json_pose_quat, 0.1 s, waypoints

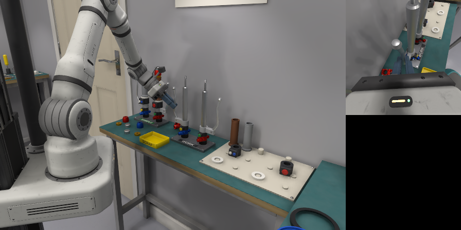R 439 342 143, 67 -31 -67, -45 -89 -3, 9. Camera 223 -719 499, 18 92 -35, 98 -20 0
{"arm": {"position": [0.439, 0.342, 0.143], "rotation": [0.078, 0.889, -0.217, 0.397], "gripper": 0.009}}

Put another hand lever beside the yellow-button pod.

{"arm": {"rotation": [0.081, 0.889, -0.214, 0.396], "gripper": 0.019}}
